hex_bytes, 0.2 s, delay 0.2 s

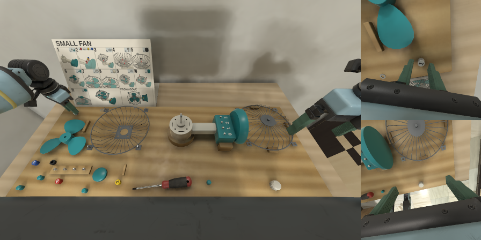R 351 288 171, 0 100 1, 100 0 -3, 110. L -510 468 391, 0 100 0, -90 0 43, 33. Base. Head 0 55. Camera 513, 0 82 58, 100 0 0

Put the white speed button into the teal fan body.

800800800800800800000802801821800800800B27800800800800800
